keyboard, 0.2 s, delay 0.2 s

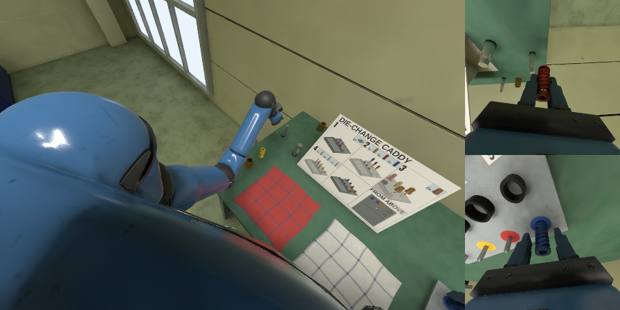R 745 713 -122, 31 94 14, -41 0 91, 47. L 211 594 583, 41 82 40, -50 -16 85, 24. Base. Camera 760, 0 84 54, 100 0 0

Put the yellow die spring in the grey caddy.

R> a3 r31 w4 L> a25 r7 w18 q1 l1 x24
